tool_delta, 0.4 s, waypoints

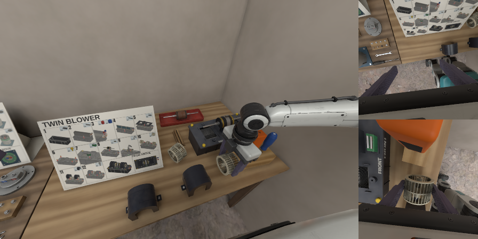R 204 472 251, 0 100 0, 32 0 -95, 79. L -375 175 88, 0 100 0, 97 0 25, 128. Base. Camera 563, 0 67 75, 100 0 0

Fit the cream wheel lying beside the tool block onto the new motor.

R500499351500500500490 L500500500 B500500500
